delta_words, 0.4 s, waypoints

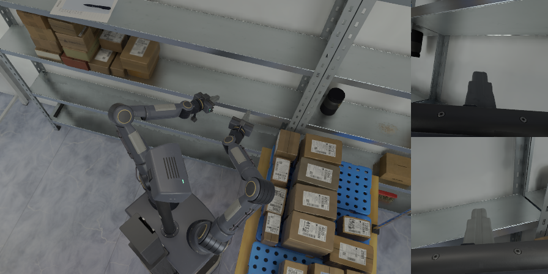R 243 1360 890, 43 16 89, 90 2 -44, 0. L 90 1395 1008, 71 37 59, -66 8 75, 0. Base. Camera 2583, 2 87 49, 100 -2 0

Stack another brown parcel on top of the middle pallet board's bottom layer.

R right 2 near 1 open 1 L right 2 near 1 tipaway 0 open 1 B497511505
